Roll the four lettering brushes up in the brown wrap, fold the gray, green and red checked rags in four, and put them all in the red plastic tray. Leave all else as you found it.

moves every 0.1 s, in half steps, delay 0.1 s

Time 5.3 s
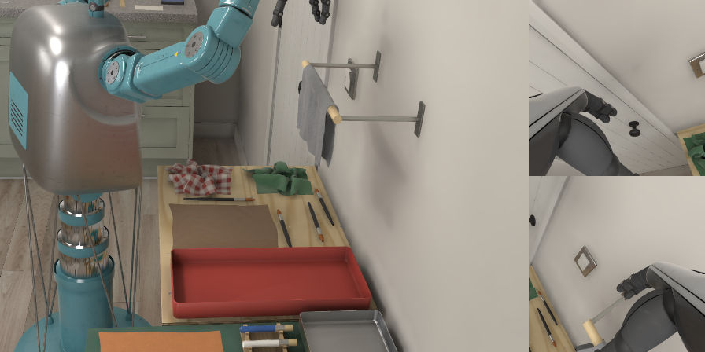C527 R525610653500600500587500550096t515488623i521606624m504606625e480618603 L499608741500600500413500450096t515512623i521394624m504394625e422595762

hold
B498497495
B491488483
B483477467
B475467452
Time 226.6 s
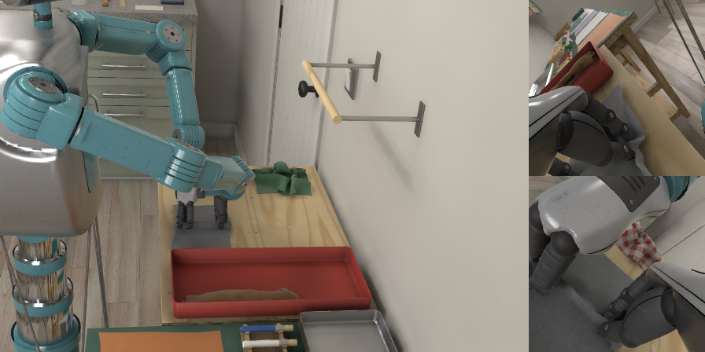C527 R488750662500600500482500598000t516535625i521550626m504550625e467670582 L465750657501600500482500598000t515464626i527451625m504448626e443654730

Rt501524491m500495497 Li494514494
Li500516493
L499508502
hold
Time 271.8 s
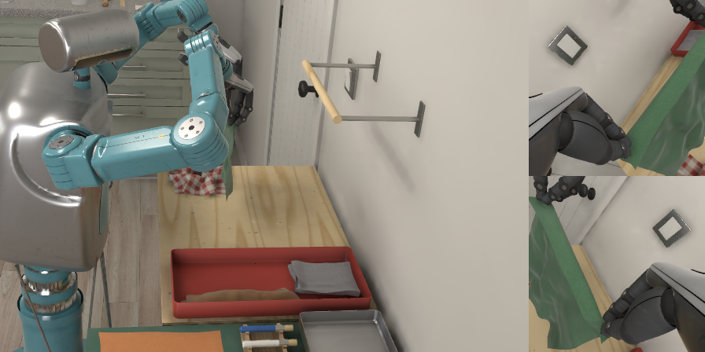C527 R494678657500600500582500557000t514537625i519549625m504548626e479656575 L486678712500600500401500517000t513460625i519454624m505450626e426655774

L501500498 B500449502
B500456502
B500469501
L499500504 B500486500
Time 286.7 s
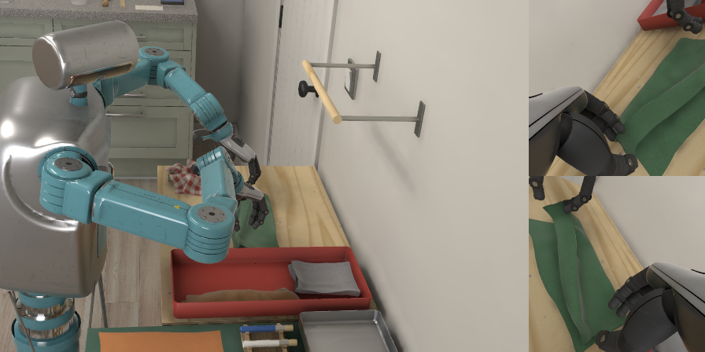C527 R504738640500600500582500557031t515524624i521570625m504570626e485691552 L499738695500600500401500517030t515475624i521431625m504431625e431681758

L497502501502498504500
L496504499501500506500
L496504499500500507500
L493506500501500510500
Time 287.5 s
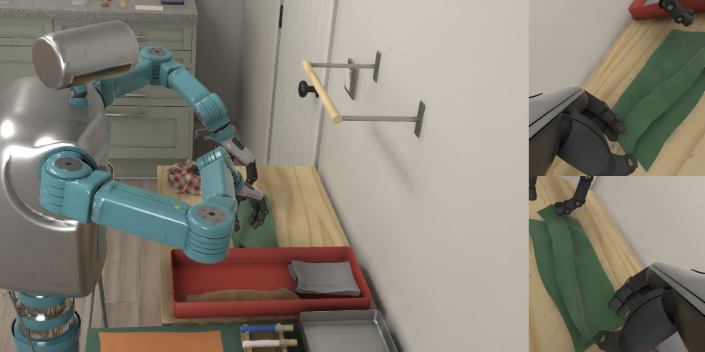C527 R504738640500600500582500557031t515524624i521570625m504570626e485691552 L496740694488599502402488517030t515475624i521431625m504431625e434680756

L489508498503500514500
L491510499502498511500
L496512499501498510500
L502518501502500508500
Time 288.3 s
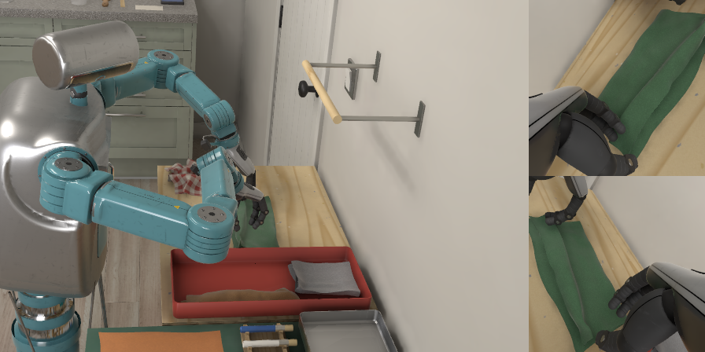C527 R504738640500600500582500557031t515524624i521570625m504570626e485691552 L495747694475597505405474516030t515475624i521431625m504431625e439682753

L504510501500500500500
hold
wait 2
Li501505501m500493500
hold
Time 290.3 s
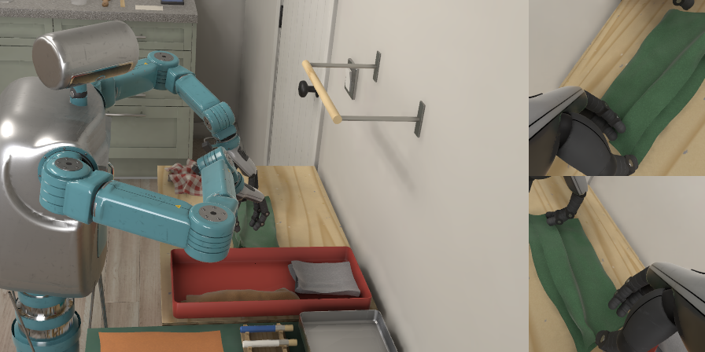C527 R505740642499600499585502552032t515523624i521570625m504571626e486692555 L497746695480598503403479512032t515476624i522429625m504429625e438682753

R502512511500508500500 L507494500498494492500
R503512514500508500500 L510496499499494490500
R503512514499508502500 L512498501499492490500
R503512514499508502500 L514502500499492490500
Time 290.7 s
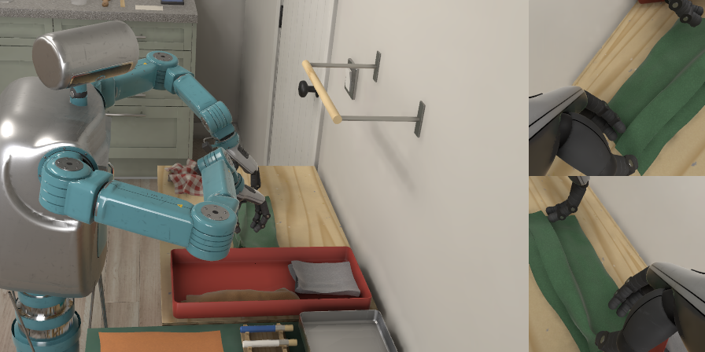C527 R505743644498600499588503547032t515523624i521570625m504571626e486694559 L499745695487599501401487507032t515476624i522429625m504429625e437683754

R503512514499508502500 L514502500499492490500
R503512514500506500500 L514502500498494492500
R502514511500506500500 L514502500498494492500
R503516507 L512506501500494493500e504500498
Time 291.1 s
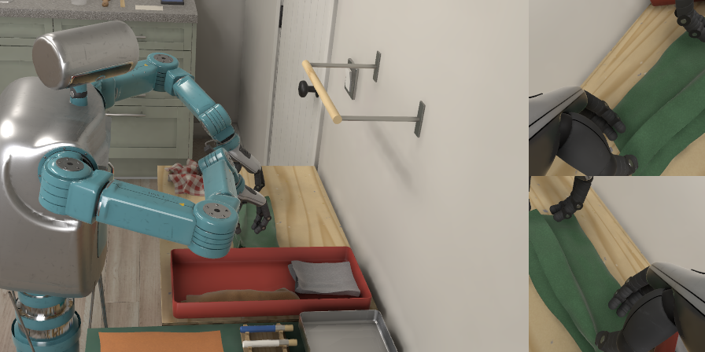C527 R506745647497600498591503542032t515523624i521570625m504571626e487695564 L503746695493600500400493502032t515476624i522429625m504429625e438684753

R502516504500502500500 L507510500502496494500
R501514503 L506514499
R499512502 L503514499
R500510500 L502512501
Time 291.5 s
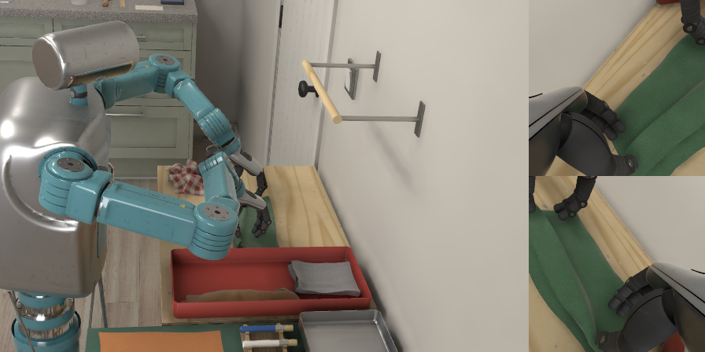C527 R506749648497600498591503541032t515523624i521570625m504571626e486697564 L504748694496600500400496500032t515476624i522429625m504429625e439685753

R500506500 L502510501
hold
hold
hold
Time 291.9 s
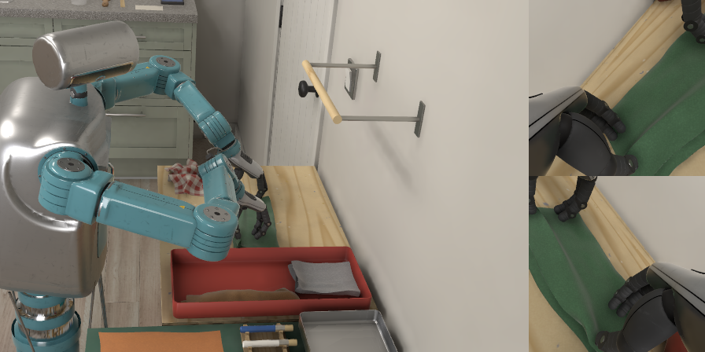C527 R506749648497600498591503541032t515523624i521570625m504571626e486698564 L504749695496600501400496500032t515476624i522429625m504429625e439686753

R500502500
Rt500500501 L500502500
hold
L500504500
R500502500
L500502500
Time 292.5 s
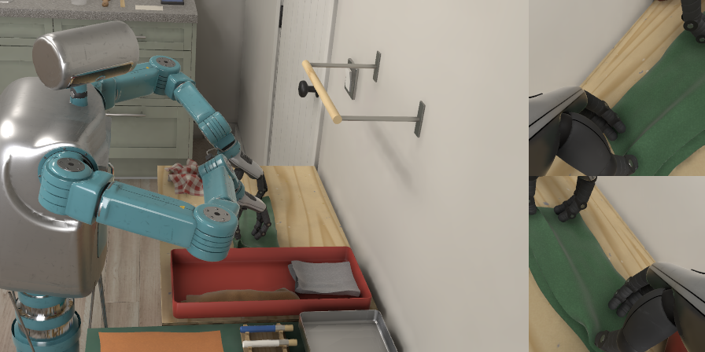C527 R506750648497600498591503541032t515523625i521570625m504571626e486698564 L504750695496600501400496500032t515476624i522429625m504429625e439686753

R500502500 L500502500
R500502500 L500504500
hold
hold
Rt500499500i500502501m500501500 Lt500503500i499497500m500497500
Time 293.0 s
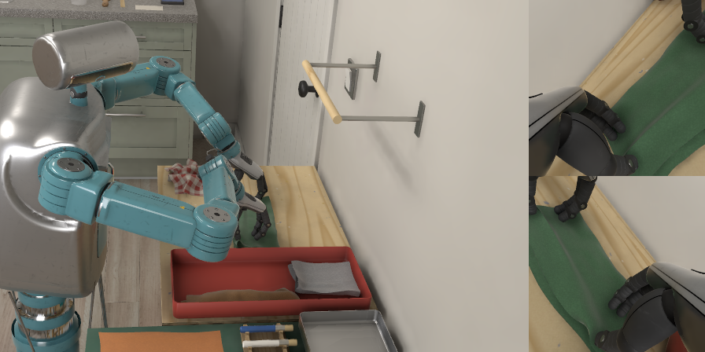C527 R506750648497600498591503541032t515523625i521570625m504571626e486698564 L505750695496600501400496500032t515476624i522430625m504430625e439686753

R500502500t500496500i500504501m500504500 L496502499t500506500i499494500m500493500
R498502499t500496499i500504500 L494502501i499493500m500492500
R496504499 L494502501i500494500m500493500
R494504498 L494502501i500496500
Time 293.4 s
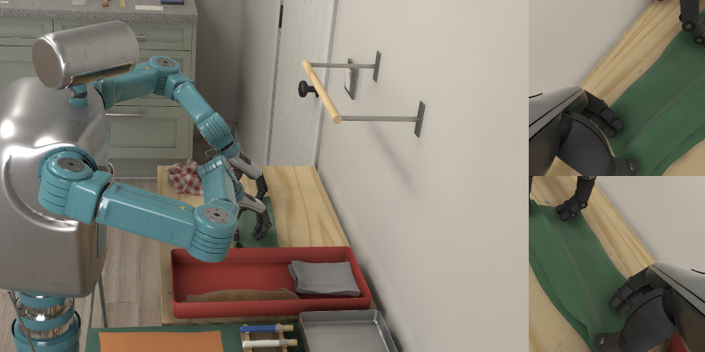C527 R506750648497600499591503541040t515520624i521574625m504574626e486699564 L504750695496600501400496500043t515482624i521424625m504423625e438686753

hold
Lm500499501
R500504500
Li501500500
Lm500500501
Li501501501m500501501
L500504500
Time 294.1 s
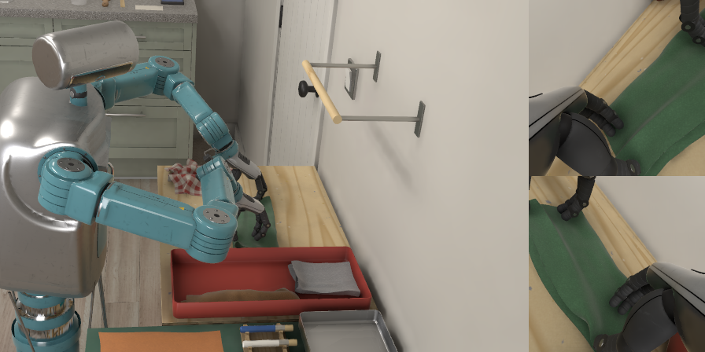C527 R505751648497600499591503541041t515519624i521574625m504574625e486699564 L503750695496600501400496500044t515482624i522423626m504423626e438686753

Rm501500500 Li500502500
R500502500 Lm499501500
R500496500 L498498499498500499500
R501490498500498500500i500500501 L497490501498502499500i499501500
R503482499501496498500 L497480501498506499500m500501500
R504476501501494498500m499500500 L498472499499508497500
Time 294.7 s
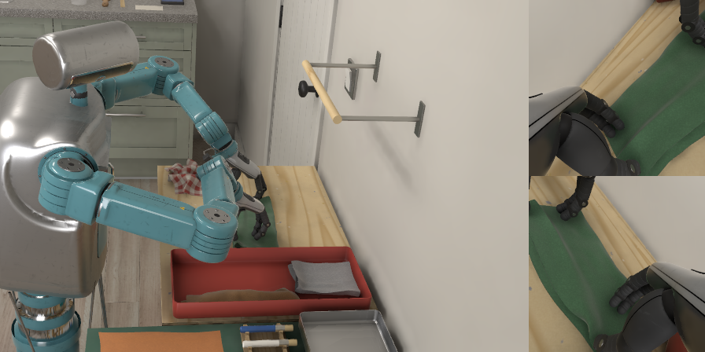C527 R505749647498600499591503542041t515519624i521575626m505574625e486698563 L503749695497600500400497501043t515482624i521424625m503424626e437686754

R506474502501492498500i500500499 L498472499501510496500m501500500
R506474502501490498500i500500499 L498476496499512497500
R508480503501486498500 L494482494498516499500
R512486503501484498500 L494488491498520499500
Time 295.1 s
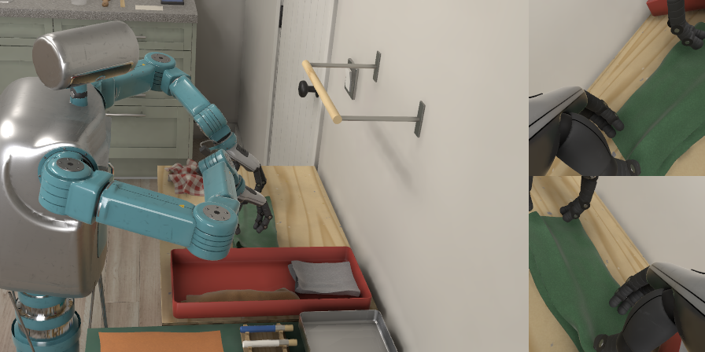C527 R506744648499600499588501548040t515519624i521574625m504574625e486695562 L502743694499600500400499509043t515482624i521425625m504424626e435684756

R517490507503482499500 L494492491500524500500
R519492508502478501500 L492494490500526500500
R520492506500476500500 L492494487500528500500
R522492507500476500500 L490494486500530500500
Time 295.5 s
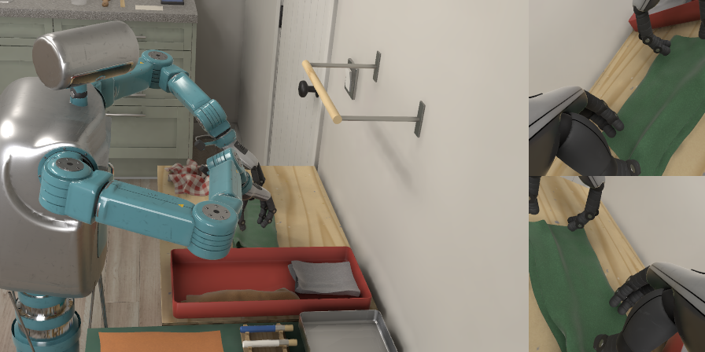C527 R510742649499600500579501561041t515519624i521574625m504574625e486694560 L501742692500600500404500527043t515482624i521425625m504424626e433683757

R520494509500474500500 L492494487500530500500
R520494509500474500500 L492494487500530500500e495488504
R522492510500474500500 L490492486498530499500e496486502
R522492510500474500500 L490492486498532499500
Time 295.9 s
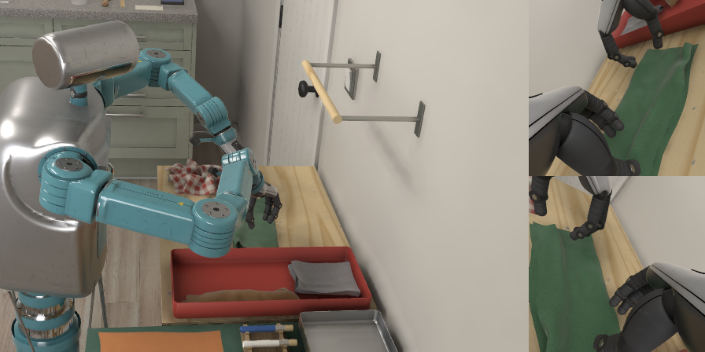C527 R515740651499600499566501575041t515519624i521574625m504574625e487692561 L499740689500600500413500549043t515482624i521425625m504424626e432681757

R520492509502474501500 L491494489499532502500
R522492507503474499500e503490507 L492494487499530502500
R517496511501474498500 L492494483500530500500
R512498515500474500500 L496496481500532500500
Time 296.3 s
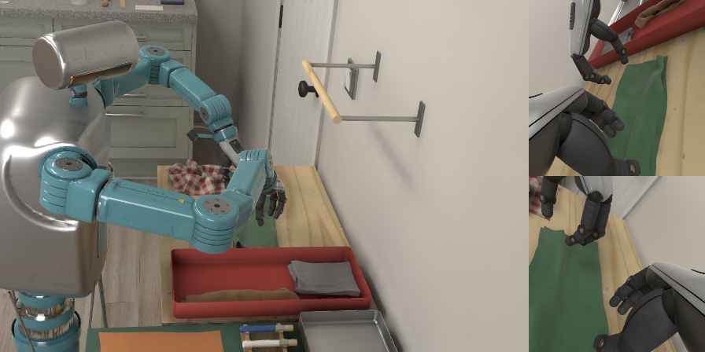C527 R519738653499600500550500587041t515519624i521574625m504574625e487690563 L497739686500600499426500568043t515482624i521425625m504424626e433680757

R505500521500474500500 L498500477500532500500
R502502523500474500500 L503502473500530500500
R498504525500472500500 L505502472500530500500
R497504527500472500500 L505502472500532500500
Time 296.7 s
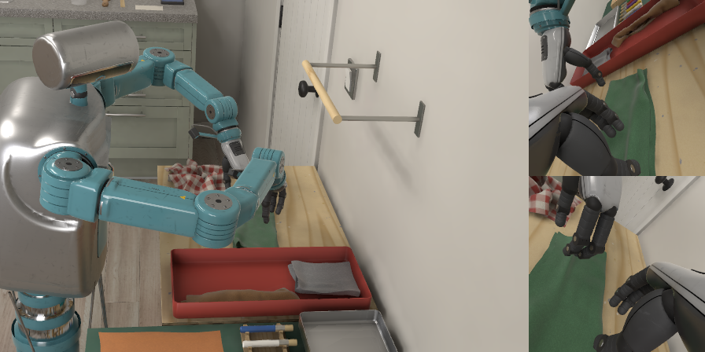C527 R520739658499600500531500595041t515519624i521574625m504574625e488692569 L497739681500600500444500583043t515482624i521425625m504424626e438681754

R497504527500474500500 L505504472500532500500
R498502525500476500500 L505504472500530500500
R499502523500476500500 L505502475500528500500
R497504522500476500500 L505502475500528500500
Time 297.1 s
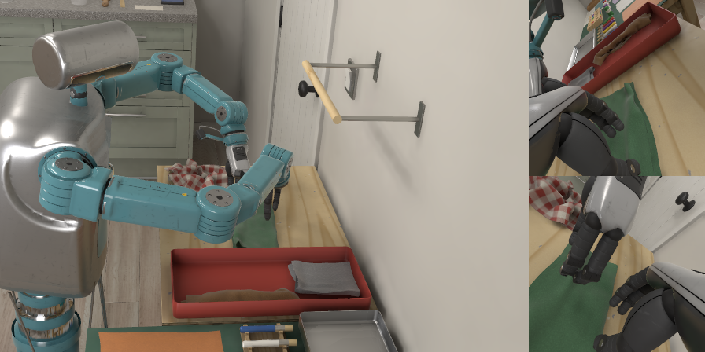C527 R520739663499600500512500599041t515519624i521574625m504574625e487693576 L498739675500600500465500594043t515482624i521425625m504424626e444683749

R498504521500478500500 L504504476500526500500e524502478
R499504519501482498500 L503504481500522500500
R497508515500486500500 L504504483500518500500
R498512511500490500500 L503510485500514500500
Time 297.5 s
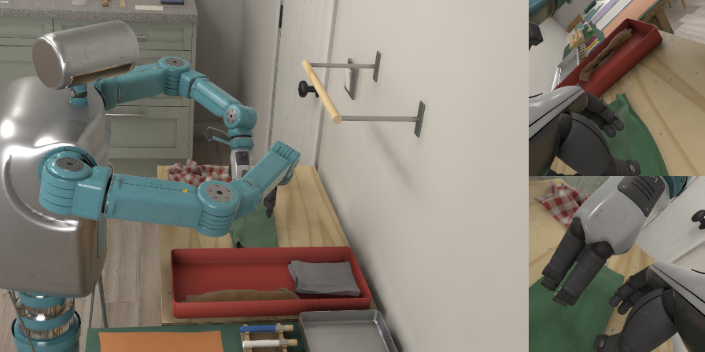C527 R519740667499600500497500600041t515519624i521574625m504574625e486694583 L499740670499600500483500598043t515482624i521425625m504424626e449684744

R500516507500492500500 L502516489500510500500
R499520504 L502520494500506500500
R498518503500498500500 L502520497500504500500
R499516502 L501518498
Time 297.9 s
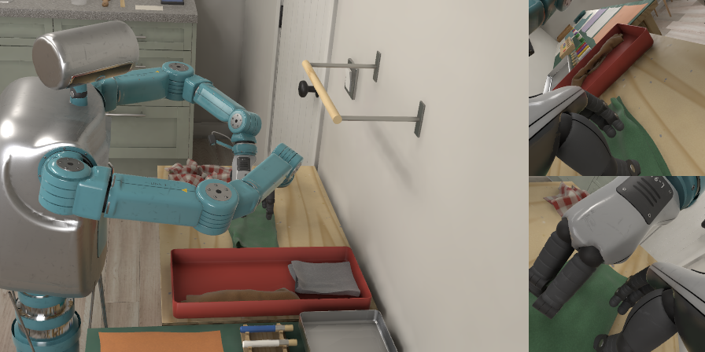C527 R519744669499600500492500600041t515519624i521574625m504574625e486696586 L499743668499600500489500599043t515482624i521425625m504424626e450687742

L500512500
L500504500
R500500500
hold
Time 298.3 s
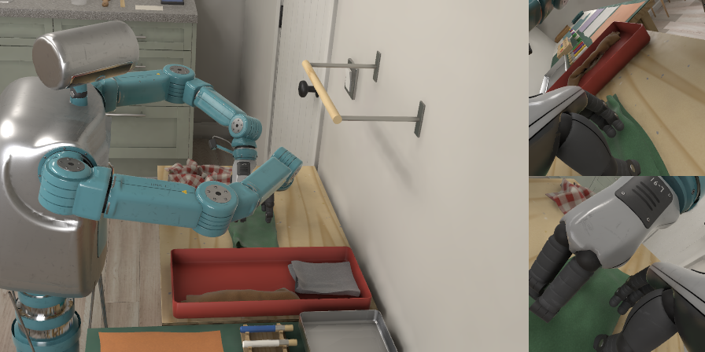C527 R519745669499600500492500600041t515519624i521574625m504574625e485697586 L499745668499600500490500600043t515482624i521425625m504424626e450688742

R500500500500498500500t500502500i500499500m500498500 Lt500498501i500502500m500503500
R500502500t500501500i500499500m500499500 L500502500t500496501i500505500m500505500
R500506500t500507499i500496499m500498499 L500506500t500496500m500505500
R500510500t500503500i500497500m500497500 L500510500i500502500m500501500
R499512502501500498500t500504500m500498500 L498512499t501491498i500505499m500503499
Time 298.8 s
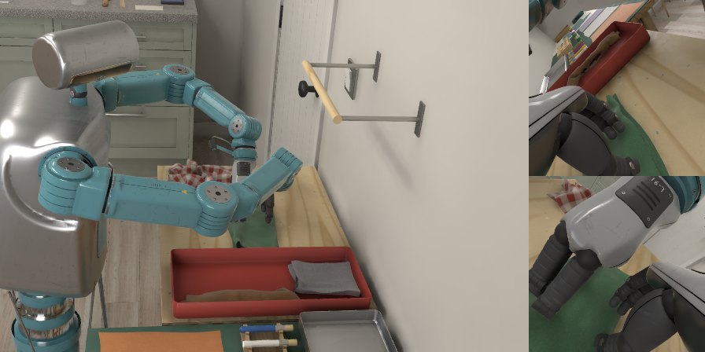C527 R519746669499600500491500600035t515522624i521572625m504573625e485697586 L499746668499600500490500600035t515479625i521429625m504429626e450688742

R499514502t500498501i500501501m500500501 L498514499501502498500t500499500i500501500m500501500
R498514499t500501500i500499500m500499500 L498514499t500494499i500505499m500503499
R500512500t501509498i500494499m500496499 L500510500t500502500i501498500m499500500
R500508500t500501500i500499500m500499500 L500508500t500502500
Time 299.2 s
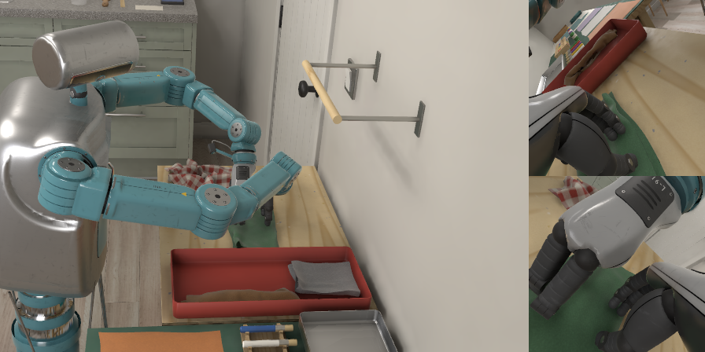C527 R518749669500600500491500600033t515523624i521571625m504571625e485699586 L499749667500600500491500600028t515474624i521432625m504430625e451689742

Lt500503501m500499501
hold
hold
Rt500498500
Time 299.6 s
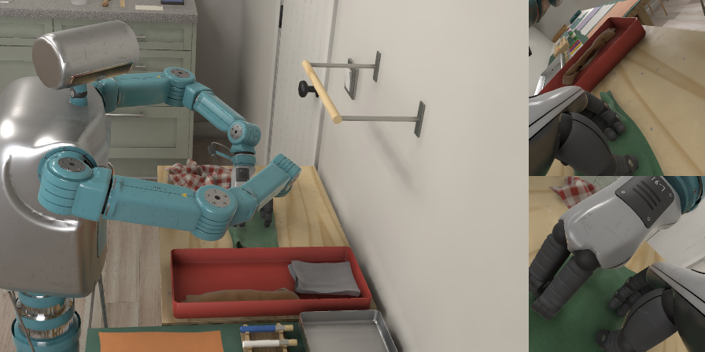C527 R518750669500600500491500600032t515524624i521571625m504570625e485699586 L499750667500600500491500600032t515477625i522430625m504429626e451690742

hold
R500502500t500499500 L500502500
R500506500 L500506500
R500508500 L500508500
R500506500 L500506500
R500506500 L500506500
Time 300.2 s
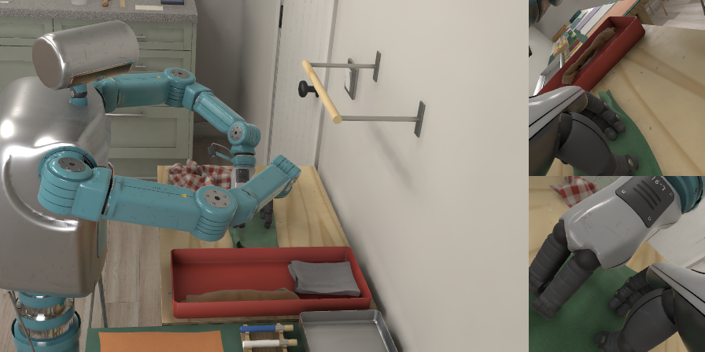C527 R519751669500600500491500600032t515523624i521570625m504570625e485700586 L499751667500600500491500600032t515477625i522430625m504430626e451690742

R500508500 Li499500501
L500508500
Lm500500499
L501508503500500500500
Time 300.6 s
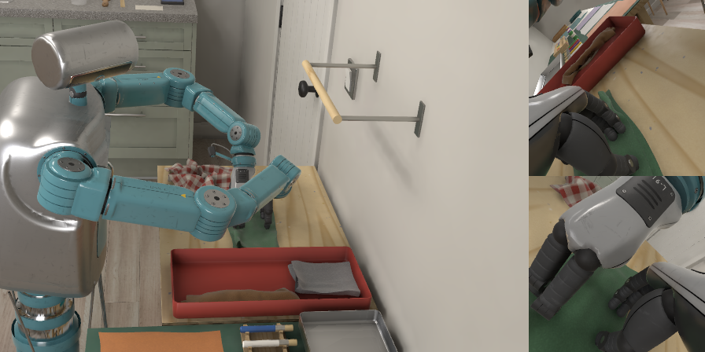C527 R518751669500600500491500600032t515523624i521570625m504570625e485700586 L499751667500600500491500600032t515477625i521430626m504430625e451690741

L501506503
Rt500501501m501501500
Lm500500501
Li500499500
Lt500499499
Rt500504500i500498500m499498500 Lt500497500i500503500m500502500
Rt500507499i500496500m499495500 Lt500494500i500506500m500506500
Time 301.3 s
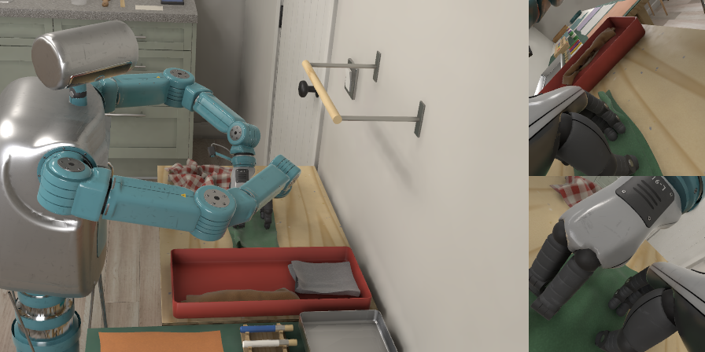C527 R518751669500600500491500600032t515524625i521570625m505571625e485700586 L499751667501600500491500600031t515476624i521430626m504430626e450690742

R500506500i500495500 L500508500t500496500
Rt500507499i500495500m500495500 Lt500495500i500507500m500506500
Ri500495500m500495500 Lt500495500i500507500m500506500
Rt500504500i500495500m500495500 Li500507500m500506500
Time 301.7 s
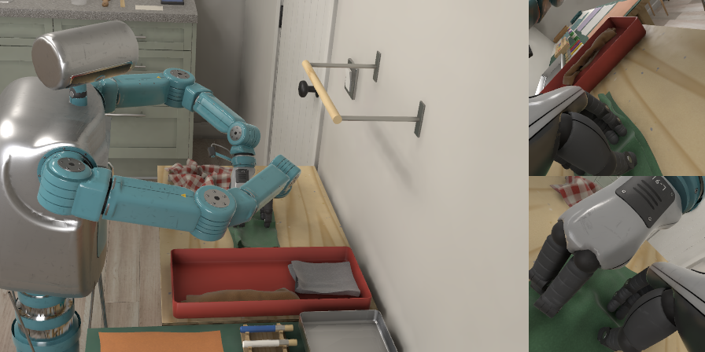C527 R518751669500600500491500600020t515530624i521565625m504565625e485700586 L499751667501600499491501600019t515471624i521436626m504437626e451691742

R501506498i500495500m500495500 L499508504t500496500i500507500m500506500
R501508498t500503500i500495500m500495500 Lt500495500i500507500m500506500
Rt500504500i500494500m500495500 Lt500495500i500507500m500506500
Rt500504500i500494500m500495500 Lt500495500i500508499m500506499
